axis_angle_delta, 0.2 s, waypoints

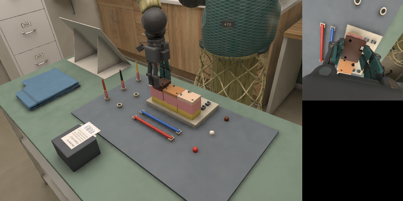R 624 -166 141, 0 0 -100, -96 29 0, 54. Base. Camera 1342 215 618, -70 -42 -58, -45 89 -10

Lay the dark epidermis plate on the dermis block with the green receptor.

position: 0.0 0.0 -0.8; rotation: 0.50 0.34 -0.80 0.5; gripper: 4.4
base: 0.0 0.0 0.1
